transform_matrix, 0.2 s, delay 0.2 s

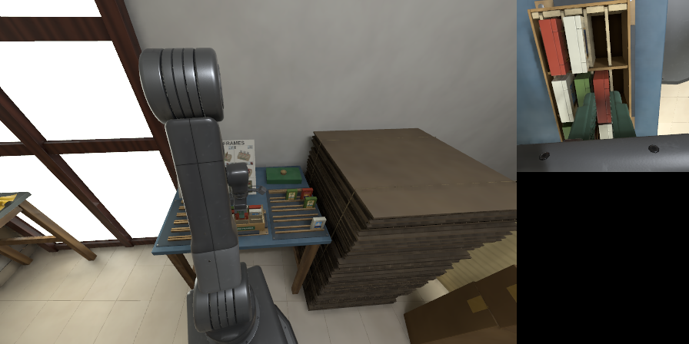R 372 -122 919, 1 0 -100, -96 27 -1, 15. Base. Camera -88 -30 1530, 73 -26 -63, -34 -94 0
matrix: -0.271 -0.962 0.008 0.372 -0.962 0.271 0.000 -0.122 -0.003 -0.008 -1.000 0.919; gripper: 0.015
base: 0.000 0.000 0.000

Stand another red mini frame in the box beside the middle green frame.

matrix: -0.271 -0.962 0.009 0.372 -0.962 0.271 0.000 -0.122 -0.003 -0.008 -1.000 0.919; gripper: 0.029
